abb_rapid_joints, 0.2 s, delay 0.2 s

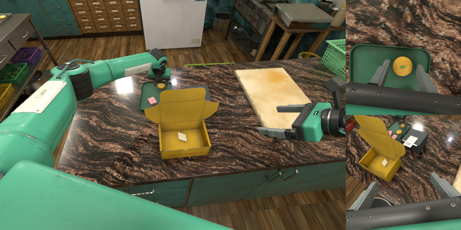R joints 39 62 -37 130 -99 58 -5, 507 -177 1174, 37 67 -64, 87 -50 -1, 110. L joints 73 29 -89 54 -110 63 43, 808 294 947, 28 6 -96, 22 -98 0, 55. Torso joints 786. Base. Head 17 51. Camera 130 21 1571, 60 18 -78, 29 -96 0
T_ROB_R: MoveAbsJ [39.0,61.9,-37.0,130.3,-99.0,57.8,-4.9], vmax, fine, tool0;
T_ROB_R: g_MoveTo 110.0;
T_ROB_L: MoveAbsJ [73.3,28.6,-88.8,54.3,-109.9,63.1,43.2], vmax, fine, tool0;
T_ROB_L: g_MoveTo 55.1;
Set_torso [786.0];
Set_base [0.0,0.0,0.0];
Set_head [16.7,50.8];

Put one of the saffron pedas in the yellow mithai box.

T_ROB_L: MoveAbsJ [73.0,28.3,-88.8,53.7,-110.0,62.7,43.1], vmax, fine, tool0;
T_ROB_L: g_MoveTo 38.1;
